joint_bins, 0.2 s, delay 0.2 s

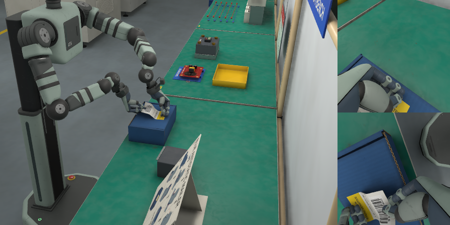R joints 18 19 130 112 26 78 65, 460 -14 107, 91 28 -29, -28 -8 -96, 0, tips 13 33 104, 17 42 105, 3 43 105, -11 39 102. L joints 70 9 91 72 62 42 43, 567 -14 95, 31 -60 -74, -40 -78 47, 0, tips 11 -35 100, 19 -39 105, 3 -38 104, -9 -35 99. Torso joints 838. Base. Camera 935 -1534 940, -20 86 -47, 97 24 2

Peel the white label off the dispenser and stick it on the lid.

128 128 128 127 128 128 128 0 128 128 128 128 128 128 128 129 128 128 129 128 128 129 128 132 130 130 131 1 128 128 128 128 128 128 128 128 128 128 128 128 128 128 128 128
